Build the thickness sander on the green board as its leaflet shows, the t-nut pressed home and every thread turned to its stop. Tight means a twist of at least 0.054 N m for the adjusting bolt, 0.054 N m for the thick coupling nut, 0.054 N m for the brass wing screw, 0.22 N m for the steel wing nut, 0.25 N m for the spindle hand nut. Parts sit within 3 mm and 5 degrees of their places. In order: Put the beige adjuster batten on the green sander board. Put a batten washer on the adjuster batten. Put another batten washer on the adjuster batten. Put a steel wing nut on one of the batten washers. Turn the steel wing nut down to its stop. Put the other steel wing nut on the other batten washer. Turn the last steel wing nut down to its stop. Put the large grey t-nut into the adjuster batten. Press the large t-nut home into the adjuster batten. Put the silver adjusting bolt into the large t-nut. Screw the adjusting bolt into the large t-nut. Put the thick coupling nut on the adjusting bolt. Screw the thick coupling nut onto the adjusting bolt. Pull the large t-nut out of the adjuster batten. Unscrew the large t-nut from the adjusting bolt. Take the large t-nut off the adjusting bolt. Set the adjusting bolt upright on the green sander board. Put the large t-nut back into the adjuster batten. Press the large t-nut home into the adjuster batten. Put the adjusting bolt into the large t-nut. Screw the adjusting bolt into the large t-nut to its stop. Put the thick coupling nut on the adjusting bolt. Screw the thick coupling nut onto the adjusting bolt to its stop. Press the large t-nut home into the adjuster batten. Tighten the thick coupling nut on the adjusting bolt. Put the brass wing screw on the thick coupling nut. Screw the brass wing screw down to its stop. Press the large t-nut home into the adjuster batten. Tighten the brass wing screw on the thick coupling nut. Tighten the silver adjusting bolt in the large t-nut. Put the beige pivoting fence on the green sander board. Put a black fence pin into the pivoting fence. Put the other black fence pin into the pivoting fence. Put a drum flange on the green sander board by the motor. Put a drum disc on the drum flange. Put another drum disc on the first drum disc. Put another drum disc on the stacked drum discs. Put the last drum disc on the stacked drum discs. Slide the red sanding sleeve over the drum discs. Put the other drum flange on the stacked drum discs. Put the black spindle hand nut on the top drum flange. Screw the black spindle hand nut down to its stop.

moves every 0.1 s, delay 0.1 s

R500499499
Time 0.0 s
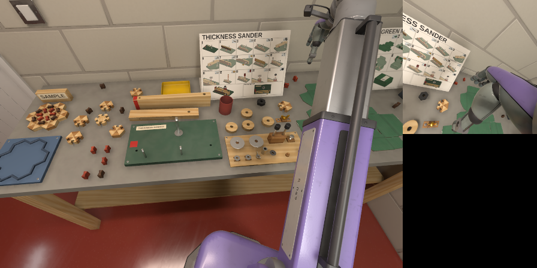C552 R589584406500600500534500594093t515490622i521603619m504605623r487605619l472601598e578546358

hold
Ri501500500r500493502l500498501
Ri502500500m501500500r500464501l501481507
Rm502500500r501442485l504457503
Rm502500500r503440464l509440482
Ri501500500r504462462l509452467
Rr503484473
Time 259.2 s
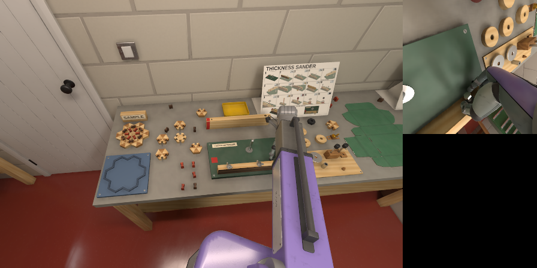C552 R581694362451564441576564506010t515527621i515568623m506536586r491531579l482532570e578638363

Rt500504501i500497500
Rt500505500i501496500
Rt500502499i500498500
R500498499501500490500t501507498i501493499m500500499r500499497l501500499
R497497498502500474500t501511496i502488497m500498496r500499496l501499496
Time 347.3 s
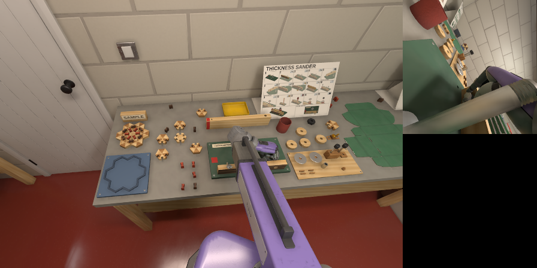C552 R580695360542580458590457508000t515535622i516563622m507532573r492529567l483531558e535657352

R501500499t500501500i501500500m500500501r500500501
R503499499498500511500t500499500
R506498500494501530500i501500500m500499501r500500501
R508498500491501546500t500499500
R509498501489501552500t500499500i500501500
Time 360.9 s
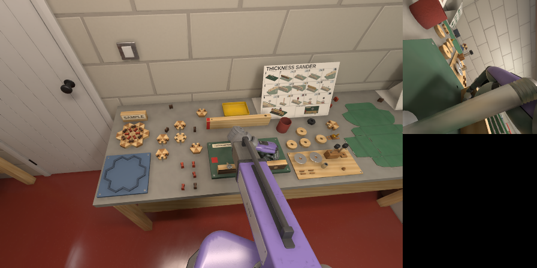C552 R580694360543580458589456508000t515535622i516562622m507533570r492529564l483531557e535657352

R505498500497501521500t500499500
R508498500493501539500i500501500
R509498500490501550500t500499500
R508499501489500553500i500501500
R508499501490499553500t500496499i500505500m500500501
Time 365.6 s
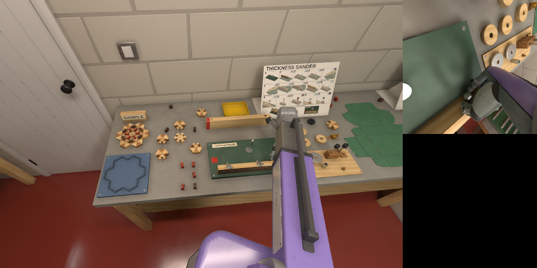C552 R581694360453566441578562507010t515526622i515569623m506535585r491530576l483531566e578638361

Rm500501502r500502503l500501502
Rl500500501
R500500498
Rl500500501
hold
Rr500500499
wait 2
R501500499500500508500t501503500i500498500
R502501499499500514500t500504500i500497500r500499499
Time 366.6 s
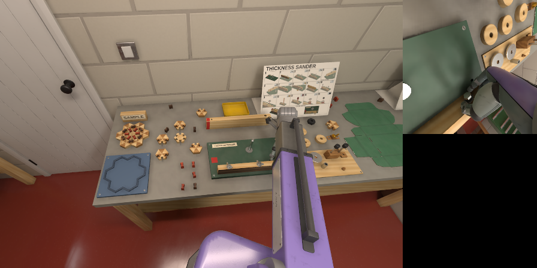C552 R581694360453566441578562507011t515526622i515569623m506536587r491532579l482532570e578638361

R503501498499501512500t500504501i500496500
Rt500504500i500496499
Rt500504500i501496499
R499498499501500496500t501504498i501496499m500500499r500500499l501500500
R497497498503500477500t501507498i501492499m500499496r500499496l501500497
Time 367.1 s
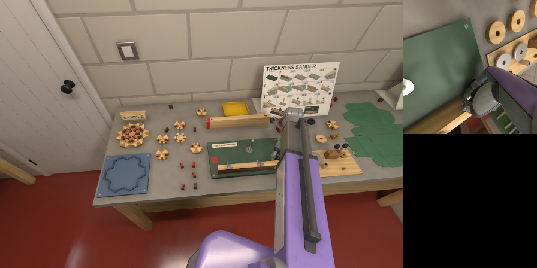C552 R582694360444558441569572506003t515532622i516564622m506536587r491531578l482532570e584639361

R494496498505501456500t501511496i501487498m500498496l502499496
R491496497509501443500m500498496r500499496
R490498497512501439500t501513496i502487497m500498496r500499496l502500496
R490499497513500439500t502512496m500498496r500499496l501499496
R491501497512499443500t502511497i502489497m500499496r500499496l501499496
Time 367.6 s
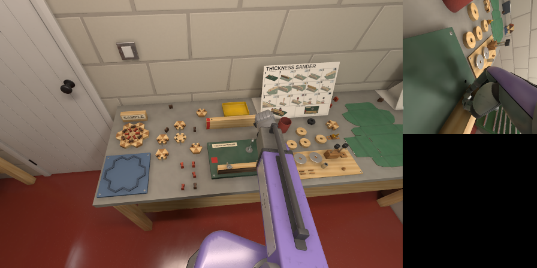C552 R581694360496586449599510508000t515534621i516561622m506534582r491530574l483531565e554642355

R493501498508498462500t501508498i501491498m500499496r500499496l501499496
Rt501506499i501493499m500499496r500499496
R500500499501500497500t501504499i501494499m500499496r500499496l500501498
Rt501503499i501495499m500501498r500500497l500501501
Rt500502499i500496499m500501501r500501499l500501503
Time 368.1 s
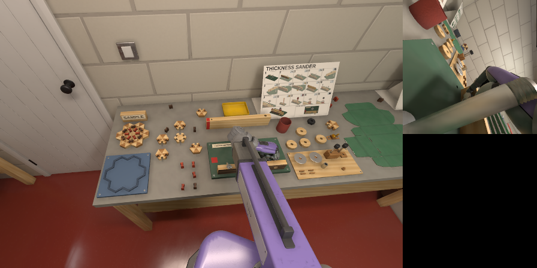C552 R580694360543580459590456507000t515534622i516562622m507532575r492528569l483531559e535656351

Rt500501500i500498500m500500501l500500502
Rt500500501i500499500r500500501l500499499
R502500499498500511500t500499500i501500500r500499500
R505499500494501531500i501500500
R508497500491501546500t500498500i500499500
R509498501489500552500t500498500i499500500
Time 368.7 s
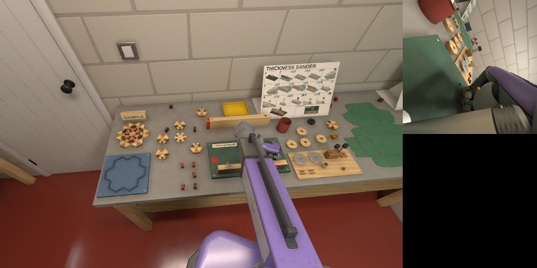C552 R580695360520586454598481508000t515533622i516564623m507532576r492528569l483530559e540651352

R509499501490499553500t500495500i499504500l500500501
R508501501491499553500t500494500i499505500m500501503r500501504l500501506
R507500501494499543500m500502506r500501503l500500504
R504499500497500523500i500502500m500502506r500501503l500502508
R501499499m500503505r500501503
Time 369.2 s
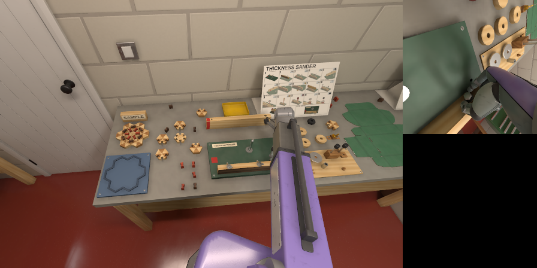C552 R581694360455567441580560507009t515527622i515569623m507534580r492529572l483530563e575638360

R500500498500500501500m500501503r500501504
Rm500501503r499502504
Rm500501503r499502504l500501502
R500500498500501501500t500502500i500499500m500501503l500501503
R501500499500501507500t500505500i500496500r500501501
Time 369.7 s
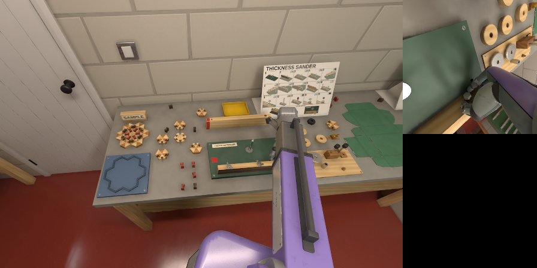C552 R581694360453566441578562507011t515526622i515569623m507536585r491531578l482532569e578638360

R502501499499501514500
R502501498499500511500t500504500i500496499r500500499l500500501
R501500498500500505500t500504500i501496499
Rt500502500i500498500
R500499499501501496500t501505498i501494499m500499497r500499496l501500498
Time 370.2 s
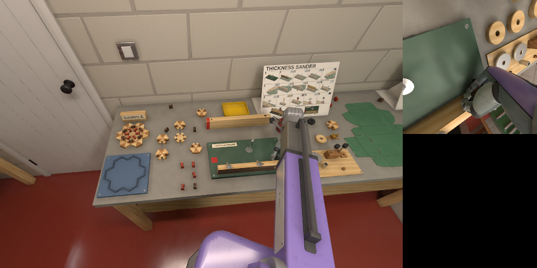C552 R581694360445558441569572506002t515533622i516564622m507536587r491532579l482532570e584639361

R497498498502501477500t501509496i501489498m500498496l501499496
R494496498505501456500t501510496i502488498m500498496r501499496l502499496
R491496497509501443500t501512496i501491498m500498496r501499496l502499496
R490497496512501440500t502514496i502488497m500498496r500499496l501499496
R490499497513500440500t502513496m500499496r500499496l501499496
